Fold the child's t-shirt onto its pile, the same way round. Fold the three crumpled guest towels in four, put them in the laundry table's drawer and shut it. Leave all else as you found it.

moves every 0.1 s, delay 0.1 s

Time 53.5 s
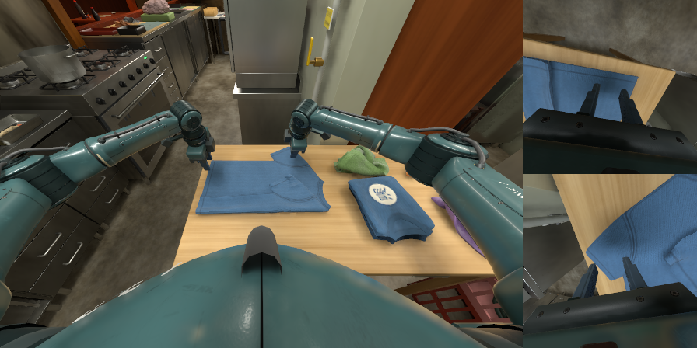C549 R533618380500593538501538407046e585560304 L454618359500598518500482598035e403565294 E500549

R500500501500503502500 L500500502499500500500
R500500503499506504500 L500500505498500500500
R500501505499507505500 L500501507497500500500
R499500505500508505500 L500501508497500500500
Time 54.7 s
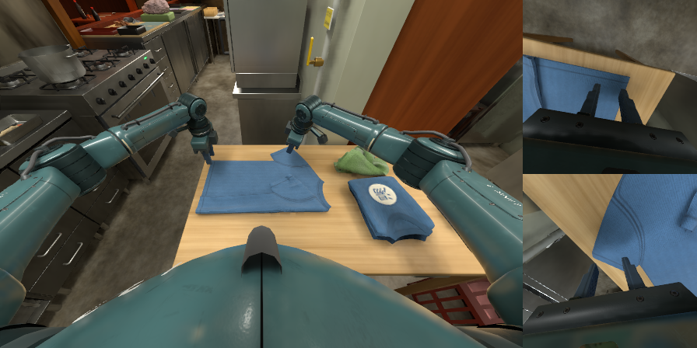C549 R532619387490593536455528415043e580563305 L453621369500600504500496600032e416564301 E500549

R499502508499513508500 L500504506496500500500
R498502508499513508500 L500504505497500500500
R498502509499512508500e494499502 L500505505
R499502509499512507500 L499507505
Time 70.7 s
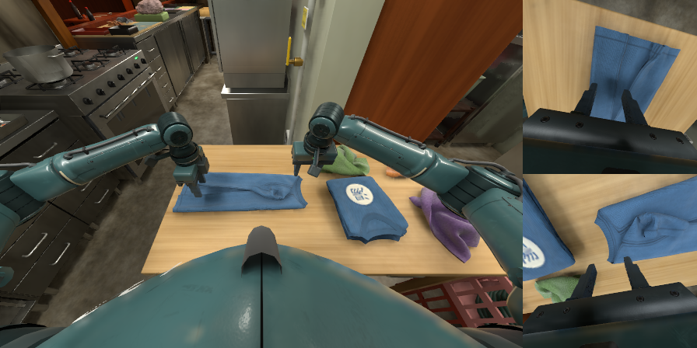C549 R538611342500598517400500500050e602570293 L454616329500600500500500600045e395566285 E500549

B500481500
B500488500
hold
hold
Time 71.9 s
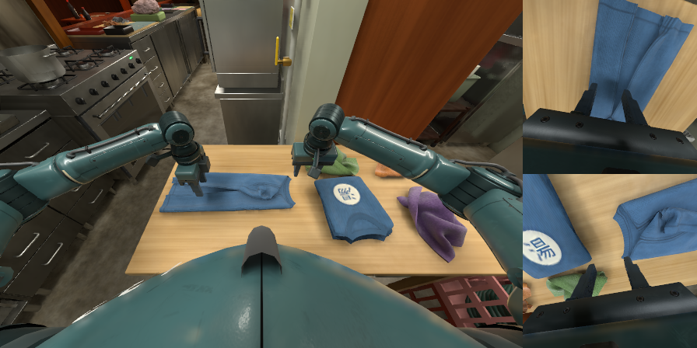C549 R538611340500598521400500500048e602571292 L456615331500600500495500600045e396566287 E500549

R497501489505500500497 L511496512500489500500
R496502488506500500500 L513497513500488500500
R495502487507500500500 L514497513500488500500
R493502487507499500500 L515497513500487500500
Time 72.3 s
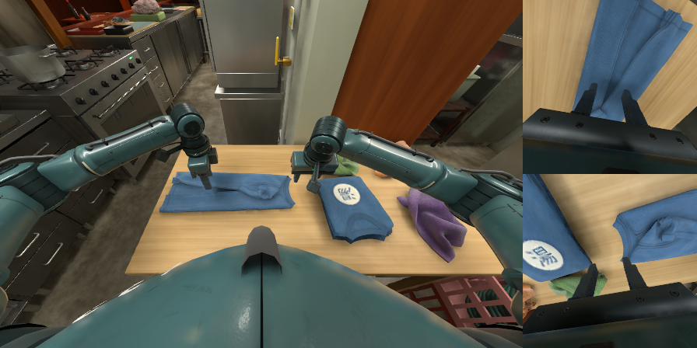C549 R536611335500595530400500501045e604572289 L461614337500600500477500597045e402567292 E500549

R492503488507499500496 L516497514500486500497
R491504489508500500500 L517497514501485500500
R491504490508500500500 L518498514501485500500
R490506491508500500500 L519498513500484500500
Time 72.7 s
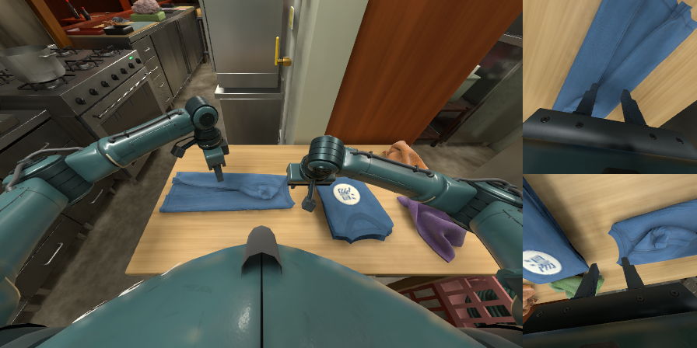C549 R532613330500591541400500500041e604575288 L469612343500600500456500590042e410567297 E500549

R489507493508500500495 L520498513500484500500
R488508494506500500500 L521499512500484500500
R486511495505500500500 L522499511501483500500
R486513496504500500500 L522499510501483500500
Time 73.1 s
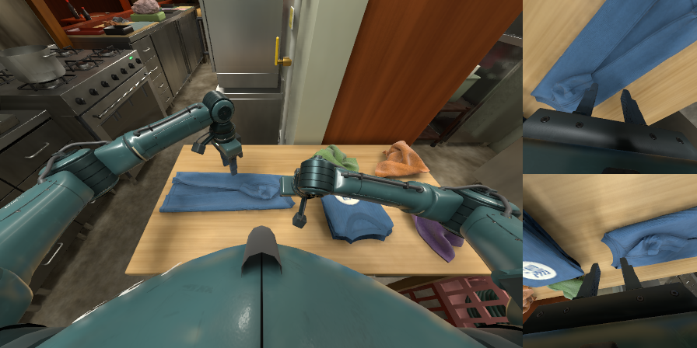C549 R527617327500587550400500500036e600580288 L478612348500600500434500575042e421568302 E500549

R488515497503500500500 L522500509500483500497
R491515498502500500500 L522500507500482500497
R494513498501500500497 L523500506501482500500
R496512498 L523501505501483500500
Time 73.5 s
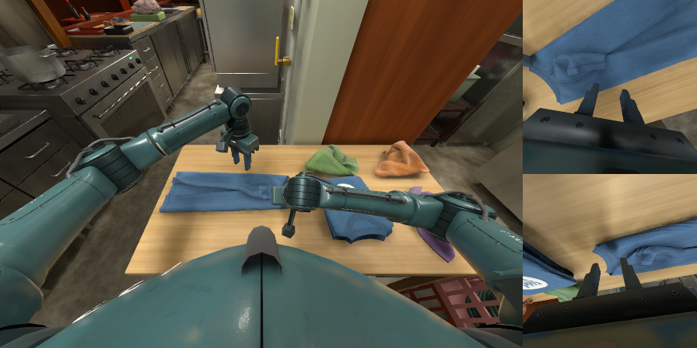C549 R523623326500585553400500500033e597584287 L488612352500600500416500555039e431568305 E500549

R498511499e499501500 L522502504500483499500
R499506500 L522504504500483499500
L523505504500484500497
R500500500 L523506503500484500500e522497502
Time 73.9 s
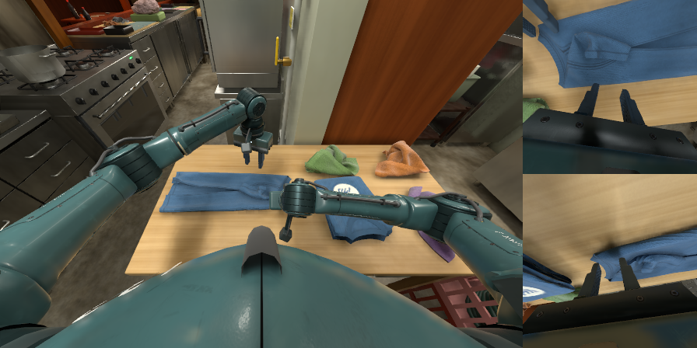C549 R522626326500585553400500500033e596584287 L498613354500600499405500531036e441568306 E500549

L523506502501485500500
L522507502501485500500
L522507502500486500500
L521508501500488500500
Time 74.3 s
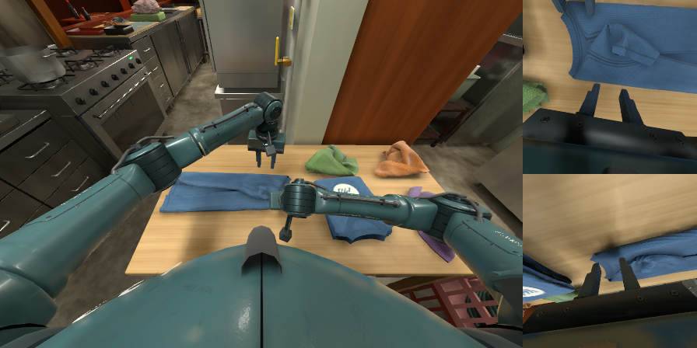C549 R522626325500585553400500500033e596584287 L508617355500600500400500508036e452567306 E500549

L521509500500491500500
L520513500501495500500
L520516500
L518518500
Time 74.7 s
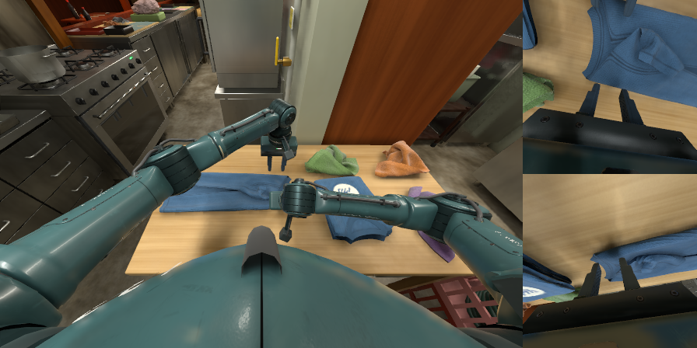C549 R522626325500585553400500500033e596584287 L517622355500600500400500499036e462568304 E500549

L516517499
L510510499
hold
hold
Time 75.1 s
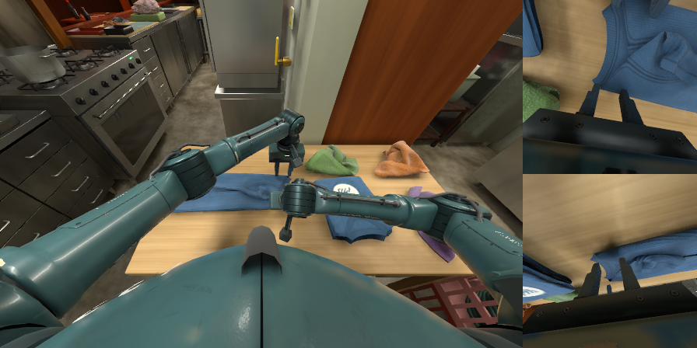C549 R522626326500585553400500500033e596584287 L522627354500600500400500500036e468568303 E500549

hold
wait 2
R501501499 L500501500
R502502498 L501503499
R502502498 L501504498
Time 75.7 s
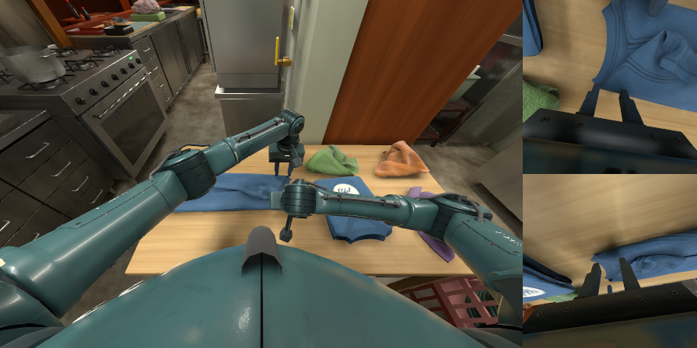C549 R522627325500585553400500500033e597584287 L522627354500600500400500500036e468568302 E500549

R501502499 L500504499
R500503500 L500504500
R500503501 L500504500
R500503502 L500504500
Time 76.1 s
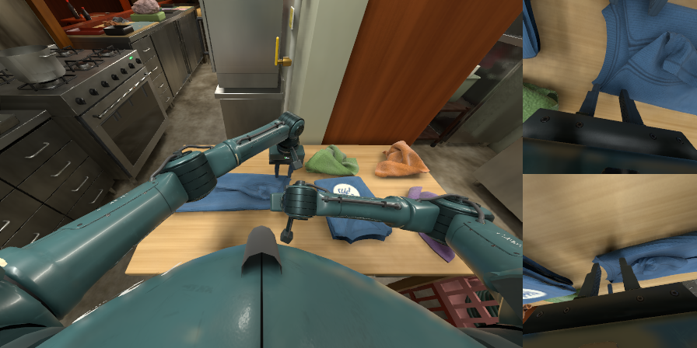C549 R523628325500585553400500500033e597585287 L522629354500600500400500500036e468569302 E500549

L500504500
R500502501 L500504500
R500503501 L500504500500500500497
R500503502 L500504500500500500496
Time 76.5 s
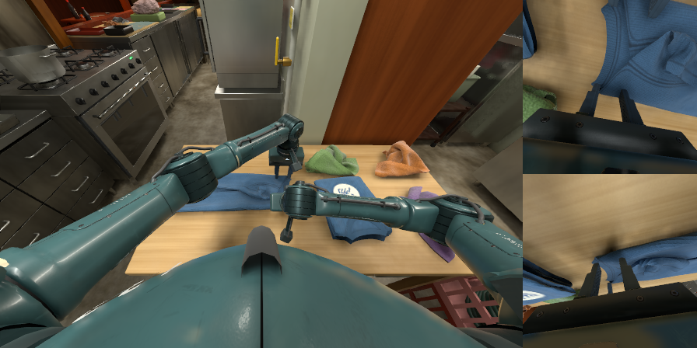C549 R523629326500585553400500500033e597585286 L522631354500600500400500500034e468570302 E500549

R500502502 L500504500500500500490
R500502501 L500504500
R500503501 L501503500500500499510
R500503502 L501503500
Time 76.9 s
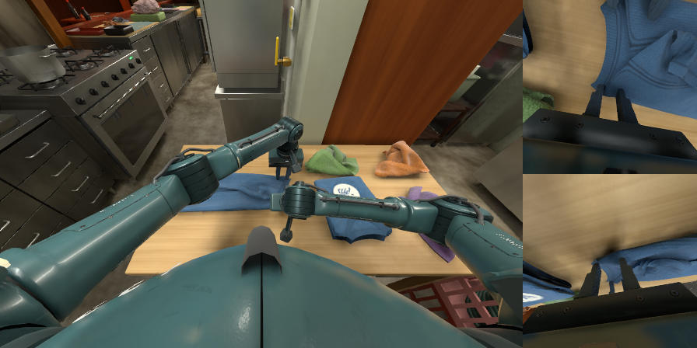C549 R523630327500585553400500500033e597585286 L522632354500600500400500500029e469570301 E500549

L500504500
R500502501
R500503502 L499503500
R500503502 L499504500
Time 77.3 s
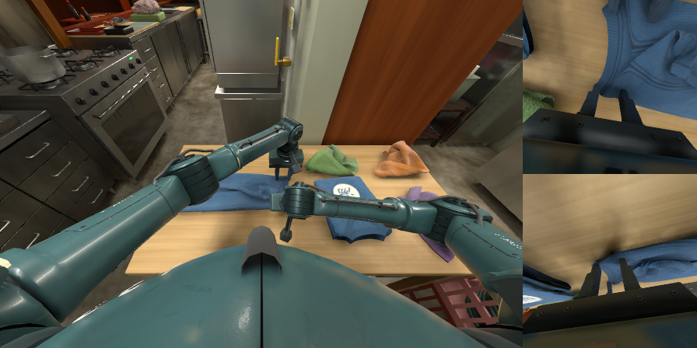C549 R523631327500585553400500500033e597586286 L522633354500600501400500500034e469570301 E500549

R500502502
R500502501
R500502501
R500502501
R500503501
hold
R501503501 L499504500499500500500
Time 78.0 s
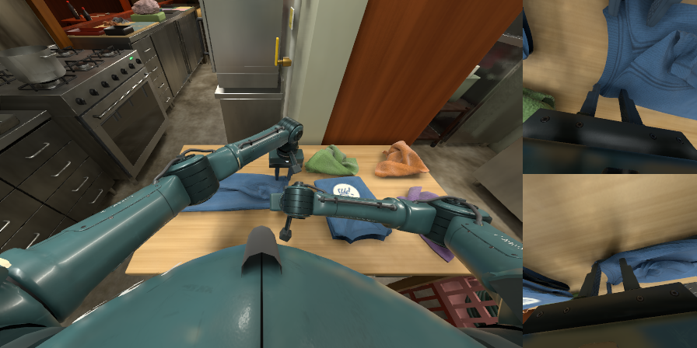C549 R522631328500585553400500500033e597586286 L522633354500600501400500500034e469570302 E500549

R500503501500500500497 L499505500499500500496
L498504500
R499503501499500499495 L497504500500500500494
hold
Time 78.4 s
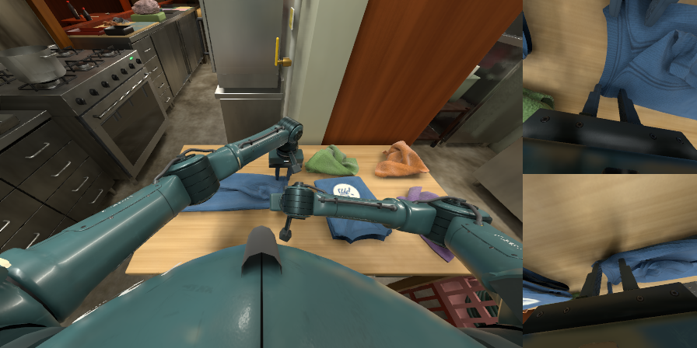C549 R522631328500585553400500500026e596586286 L522633354500600500400500500026e469571302 E500549

R500504501500500500495 L499504500499500500496
R499504501500500500500 L498504500
R500504501499500499496 L499504500500500499495
R499504501 L498504500
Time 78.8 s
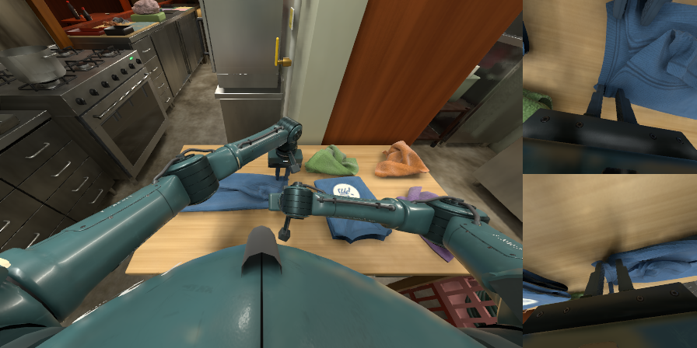C549 R521631328499585553400500499018e596586287 L521633354500600500400500500017e468571302 E500549

R500503500499500499495 L498504500500499500495
R500504500 L498505500
R499504501500500500496 L498504500499500500496
hold
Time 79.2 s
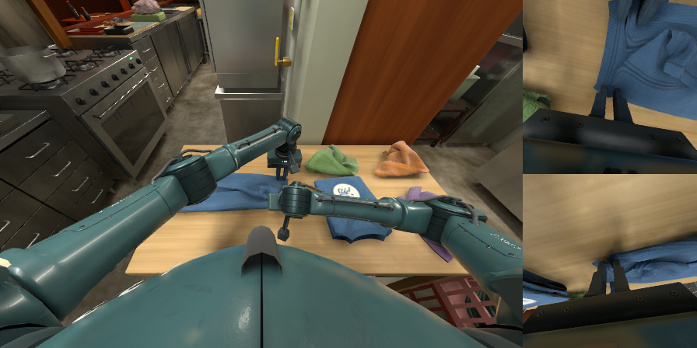C549 R521631328499584554400500499009e595586287 L520633354500600500400500500009e468571302 E500549

R499504500499501499497 L498505500500500499497
R499504500 L497504500
R499504500499500500500 L497504500
R499504500 L497505500
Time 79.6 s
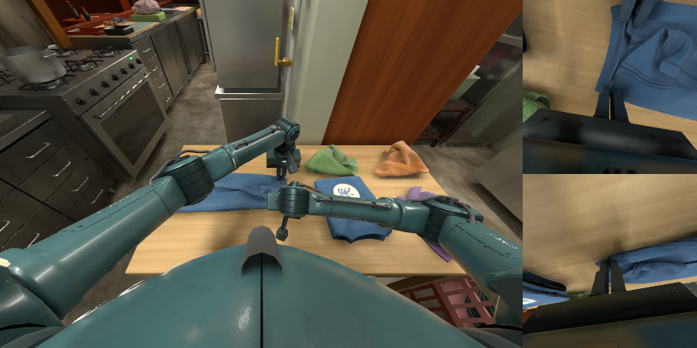C549 R520631328500584554400500500006e594586287 L520633354501600501400501500005e466572302 E500549

R499504500
R498504500499500500490
R499504500
hold
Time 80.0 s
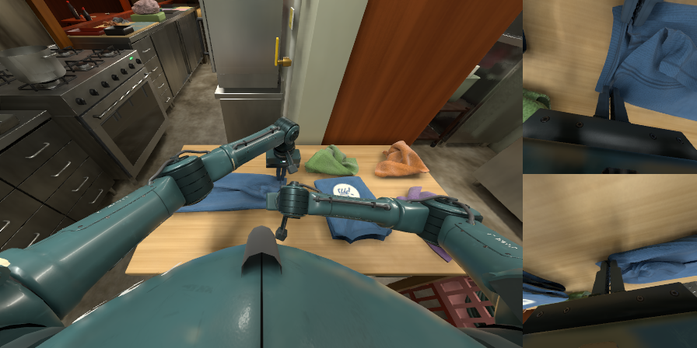C549 R520631329500584554400500500004e594587287 L520633354501600501400501500005e466572302 E500549

hold
R500505500
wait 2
R499500500 L496499500
R498494500 L495494500499499501500
R496488500 L495488501
R495484500500500499500 L496483501
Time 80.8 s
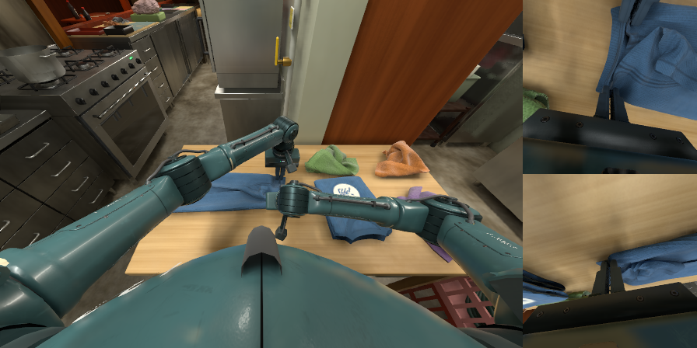C549 R519629328500585553400500500004e593586288 L518631354500600500400500499004e464571302 E500549

R495483500 L495482500
R493482500 L493482500
R492482501500499499500 L492481500
R491482500 L491481500499500500500
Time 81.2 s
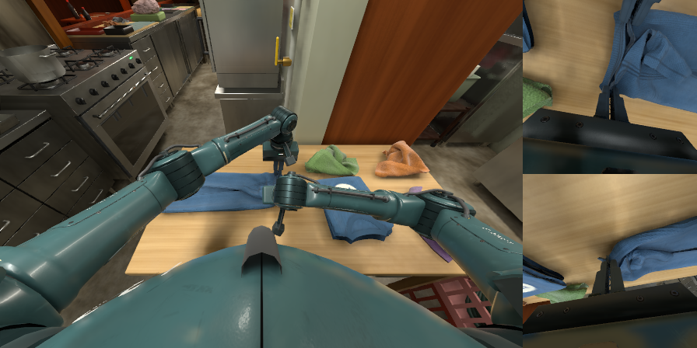C549 R516622328500585553400501500004e590584291 L516623354500600500400500499004e459569304 E500549

R490481500500500498500 L491481500499500499500
R489482500500500497500e483491513 L489481501500500498500
R488483501500500497500 L487482500500500497500
R487483501500500497500 L487483500500500497500
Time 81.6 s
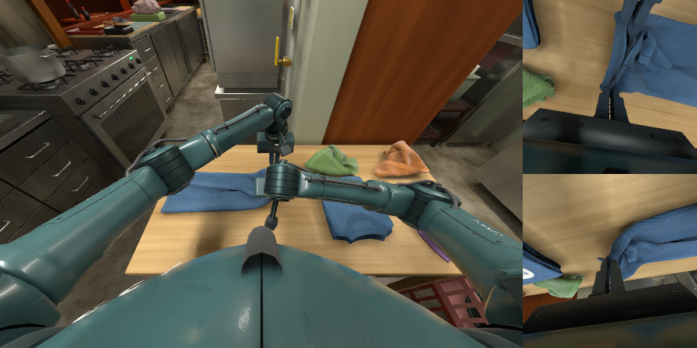C549 R512614328503585553400504499004e583581296 L511614354502600500400502499004e452568306 E500549

R486484500 L487484500
R486486500500500498500 L486485500500500498500
R487487500500500498500e483487512 L487487500
R487488500500500498500e485481513 L487488500499500498500
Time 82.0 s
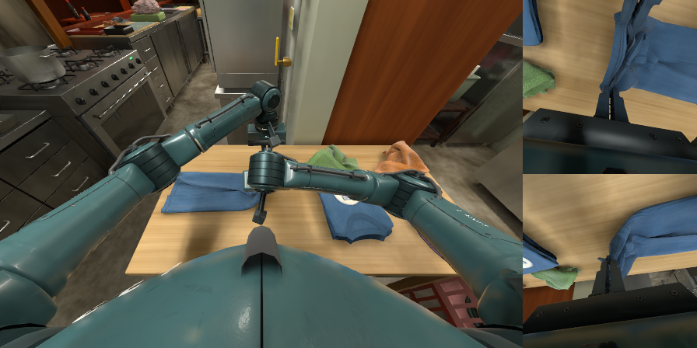C549 R506607328505585553400507499004e575577301 L505607354506600500400506499004e446567306 E500549

R489490500500500498500e487483511 L489489500
R491492500e489488507 L490492500500500499500
R495496500e494493504 L495496500
L499499500
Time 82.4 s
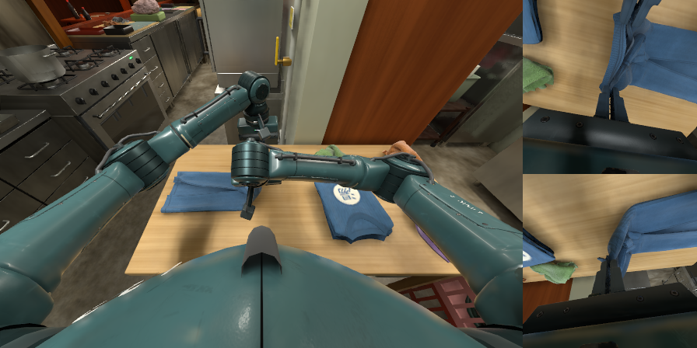C549 R501602328507585553400509499004e570571304 L501603354508600500400508499004e442567306 E500549

hold
hold
hold
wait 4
B500504500
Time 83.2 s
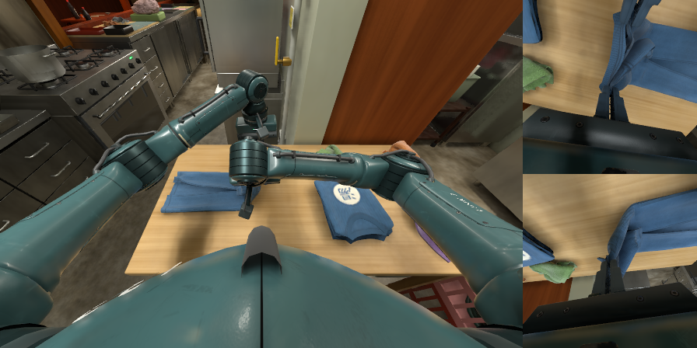C549 R501602328507585553400509499004e570571304 L501603354508600499400508499004e442567306 E500549

B500510500
R499500500500500499500 B500516500
B500516500
B500510500
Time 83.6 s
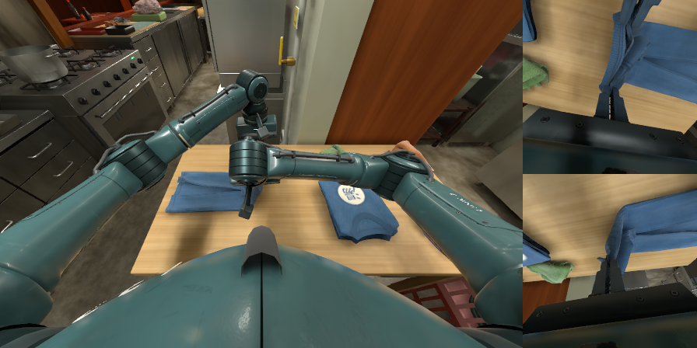C549 R501602328507585553400509499004e571571304 L501603354508600499400508499004e442567306 E500549

hold
B500500500
B500501500
B500503500
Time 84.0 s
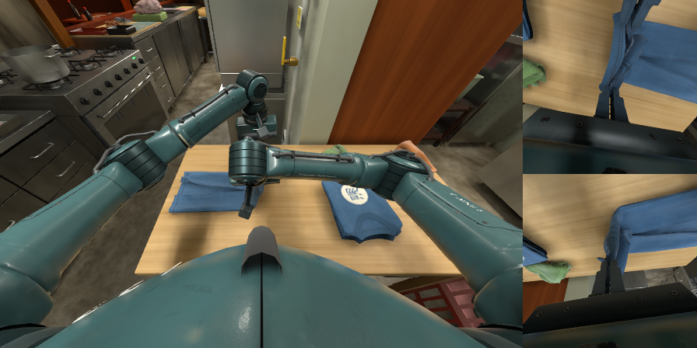C549 R501602328507585553400509499004e570571304 L501603354508600499400508499004e442567306 E500549

B500504500
B500505500
B500505500
B500506500
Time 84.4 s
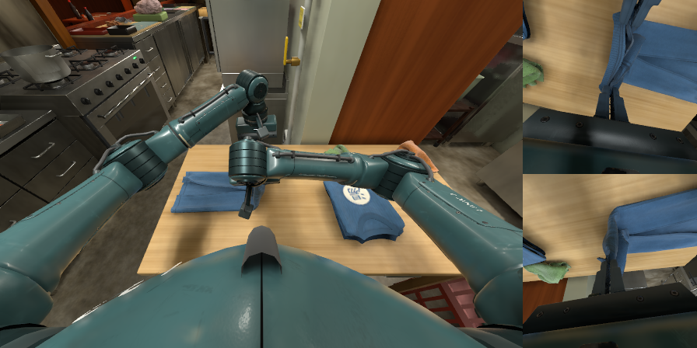C549 R501602328507585553400509499004e570571304 L501603354508600499400508499004e442567306 E500549

B500507500
B500508500
B500508500
B500509500
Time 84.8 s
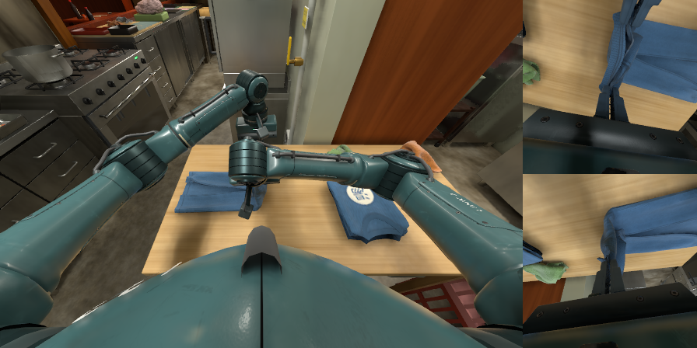C549 R501602328507585553400509499004e570571304 L501603354508600499400508499004e442567306 E500549

B500509500
B500510500
B500510500
B500510500
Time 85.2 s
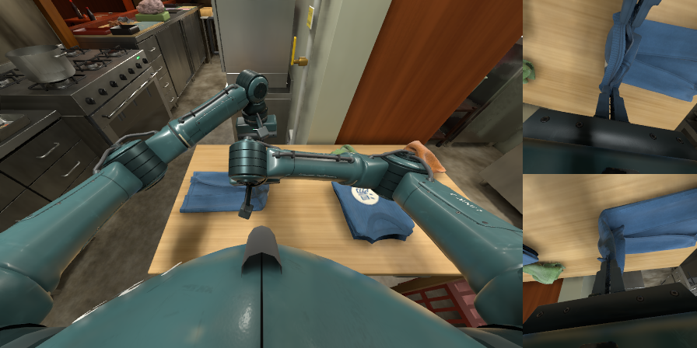C549 R501602328507585553400509499004e570571304 L501603354508600499400508499004e442567306 E500549

B500510500
B500511500
B499511500
B499510500
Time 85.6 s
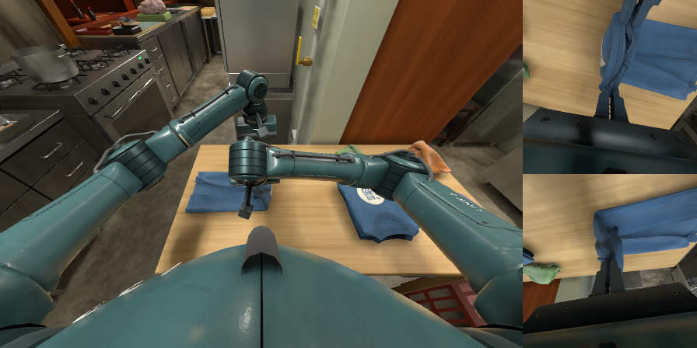C549 R501602328507585553400509499004e570571304 L501603354508600499400508499004e442567306 E500549

B500510500
B500510500
B500510500
B500510500
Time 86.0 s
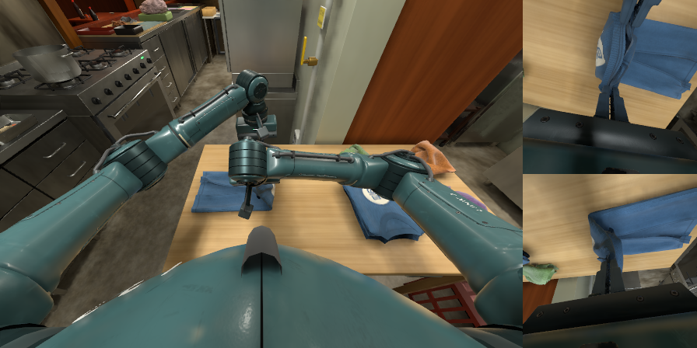C549 R501602328507585553400509499004e570571304 L501603354508600499400508499004e442567306 E500549

B500509500
B500508500
B500508500
B500507500
